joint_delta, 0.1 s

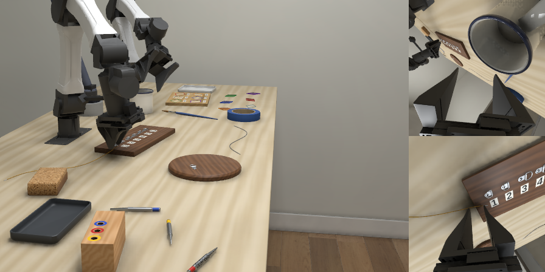R joints -43 7 117 55 77 -24, 256 -457 34, 16 16 -97, 32 93 20, 29. L joints 48 -29 144 13 76 30, 215 37 109, 33 -73 -60, 52 67 -52, 75. Camera 753 -1812 432, -18 95 -26, 98 19 1

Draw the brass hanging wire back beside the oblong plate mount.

R500501508491498499500
